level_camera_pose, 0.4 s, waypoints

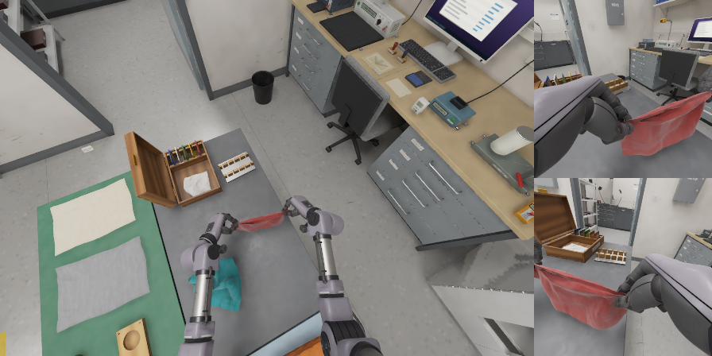R 78 855 233, -49 87 -5, -29 -11 95, 0, tips 14 39 126, 21 51 126, 5 50 125, -12 43 56, -28 40 51. L -132 853 186, 55 81 22, 18 15 -97, 0, tips 16 -31 124, 20 -46 124, 5 -44 123, -12 -43 56, -28 -40 51. Base. Camera 1798, 0 91 41, 100 0 0
R519714308451587495471489595000t500500500i500500500m500500500r500500500l500500500 L467713297555581522518515403000t500500500i500500500m500500500r500500500l500500500 B500500500

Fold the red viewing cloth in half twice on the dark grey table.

R517715322453588492463489592000t504530487i499483493m500490494 L465715305556578527525515405000t500491498i499506497m500503498r500501501
